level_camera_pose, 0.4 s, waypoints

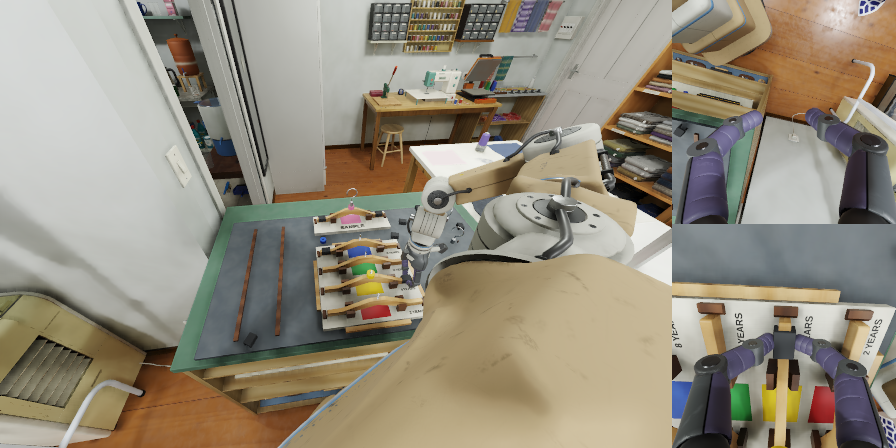R 222 598 396, 0 100 0, 14 0 -99, 14, tips 0 -15 144, 0 15 145. L -435 423 -30, 0 100 -1, -91 0 -42, 41, tips 0 29 146, 0 -29 146. Base. Head -48 43. Camera 651, 0 68 73, 100 0 0
R556650349500600500514500401014t500500500i500500500 L391606242500600499409500458041t500500500i500500500 B500500500 E500500

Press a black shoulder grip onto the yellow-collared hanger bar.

R555653349500600500514500401000t500530483i500458471 Li500499500
